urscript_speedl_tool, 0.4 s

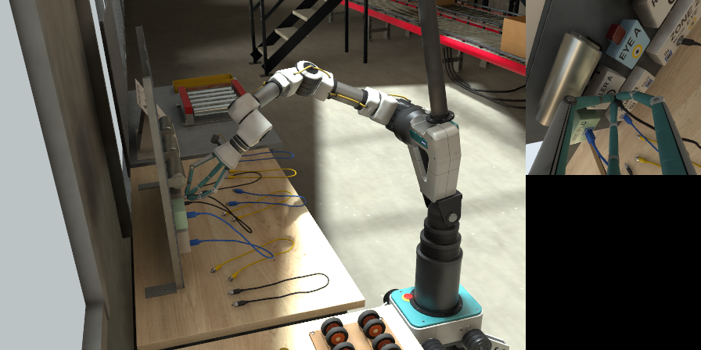R -277 772 1523, -75 63 -18, 61 78 15, 7, tips 0 -5 197, 10 7 199, -11 7 199. Base. Camera 986, -3 43 90, 100 7 0

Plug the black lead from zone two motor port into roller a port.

speedl(in_tool([-0.003, 0.005, -0.012, 0.00, 0.00, 0.00]), a=5)
rq_move(243)
set_thumb([0.000, -0.010, 0.003])
set_index([0.054, 0.017, 0.020])
set_middle([-0.055, 0.020, 0.021])
set_base([0.000, 0.000, 0.000])
